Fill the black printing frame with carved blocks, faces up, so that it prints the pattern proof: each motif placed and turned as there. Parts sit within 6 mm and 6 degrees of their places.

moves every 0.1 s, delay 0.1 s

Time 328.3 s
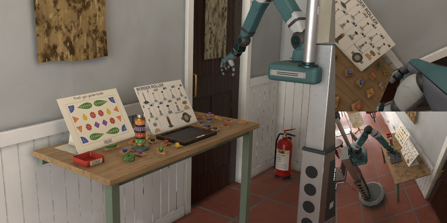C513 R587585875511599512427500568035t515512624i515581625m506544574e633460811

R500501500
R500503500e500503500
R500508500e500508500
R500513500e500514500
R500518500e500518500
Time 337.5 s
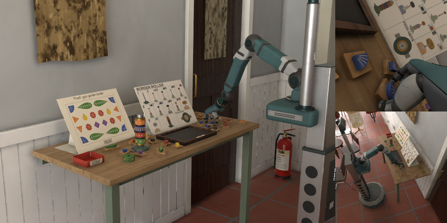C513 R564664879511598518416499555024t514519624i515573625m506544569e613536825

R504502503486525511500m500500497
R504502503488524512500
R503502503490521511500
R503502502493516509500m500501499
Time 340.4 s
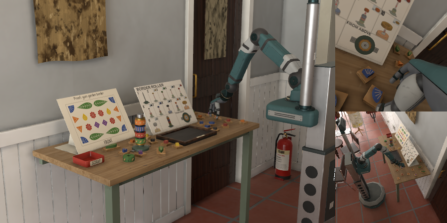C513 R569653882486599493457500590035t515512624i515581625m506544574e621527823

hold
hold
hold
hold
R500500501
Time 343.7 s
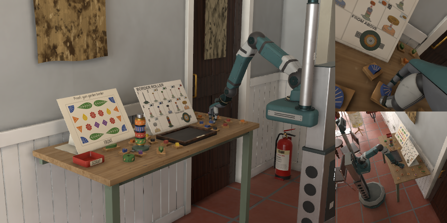C513 R565658879486599493454500589010t515528625i516563625m506544571e618530823

R471477483500493499500
R459486475500491500500
R453494469500490500500
R452498465500489500500
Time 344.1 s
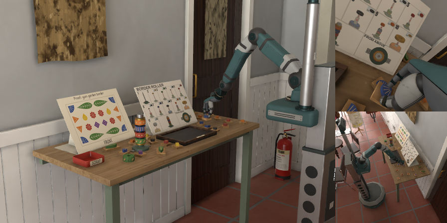C513 R554649873487599492446500584010t515528625i516563625m506544569e615527818

R455499465500489500500
R460500466500490500500
R467500470500492500500
R477500478500494500500
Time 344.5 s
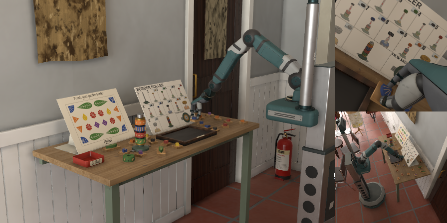C513 R533649857490599490432500573010t515528625i516563625m506544569e605530810

R486499486
R494500493500499501500
hold
hold
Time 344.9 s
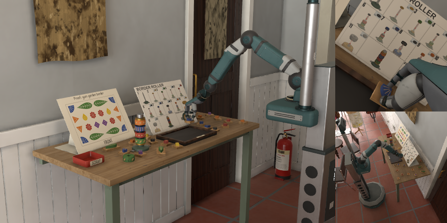C513 R528649853490599490429500571010t515528625i516563625m506544569e604530808

hold
hold
R502503496499501500500
R503507492498502501500
R503510493
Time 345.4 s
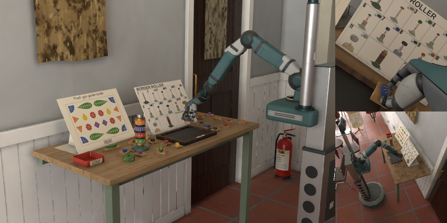C513 R528650852489599489429500571010t515528625i516563625m506544569e603530808

R502511496499501500500t502504499i500497500m500500499
R501511499
R500510500
R500508501
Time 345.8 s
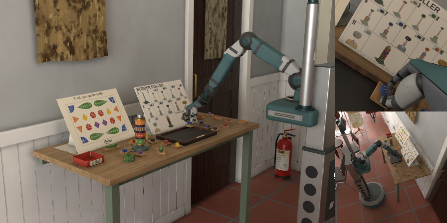C513 R529654849488599488431501572010t516528624i515564626m507544569e602532809

R500506502
R500504503
R500503503
R500503503t499503499
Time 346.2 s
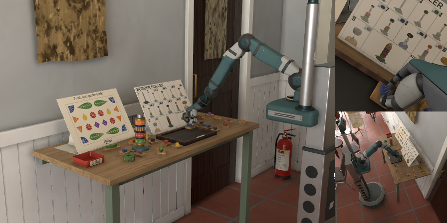C513 R529657850488599488431501572010t516528624i515564626m507544569e601535810

R500503502
hold
hold
hold
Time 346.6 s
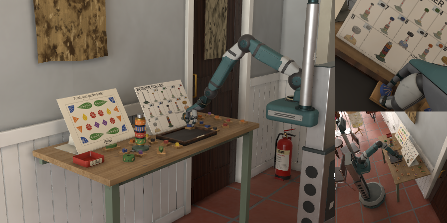C513 R529658851489599488431501572011t516528624i515563626m507544568e601536810

Rt500502500i500499500
Rt500500501i500499500
Rt500498500i500502500
Rt500496500i500504500
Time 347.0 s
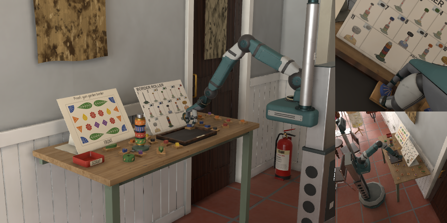C513 R529658851489599488431501572012t516527625i515563626m507544568e601536810

hold
Ri500505500m500500501
Rt500501500m500500502
hold
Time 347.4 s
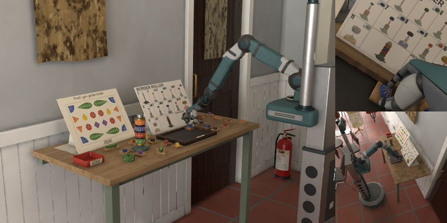C513 R529658851489599488431501572017t516523625i515567626m507544569e601536810

R500495500i500500499m500500502
R500486499t499501500m500500502
R495482490501497500500m500500502
R486483475501492499500m500500502
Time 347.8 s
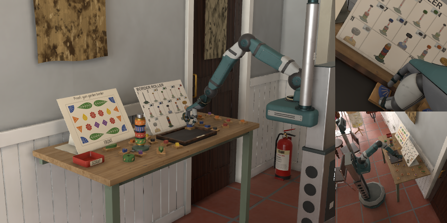C513 R528654850488599488430500572016t515525625i516569625m507544572e602532808

R479488461502489498500m500500502
R475493451502487499500
R475498445502486499500
R477499443502485499500
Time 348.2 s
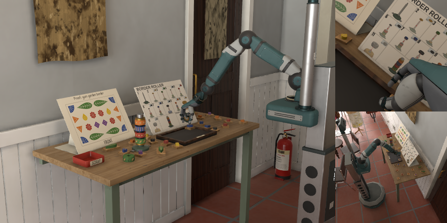C513 R519650833492599490419500559016t515525625i516569625m507543574e598530799

R479500442502485499500
R482500441502485499500
R485500440502485499500
R487500439502485499500
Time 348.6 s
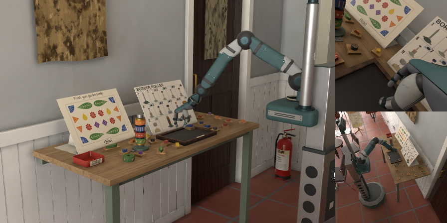C513 R511650808497600492408500539016t515525625i516569625m507543574e594530787

R489500439502485499500
R492500438502486500500
R495500438502486500500
R497500438502485500500
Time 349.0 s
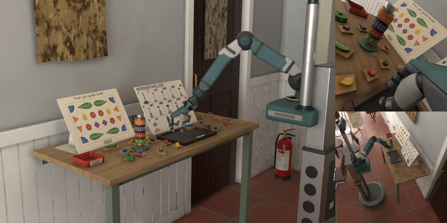C513 R507650786499600495402500520016t515525625i516569625m507543574e592530779

R500500440502486500500
R502500445502487500500
R503500455502489500500
R503500466501492500500
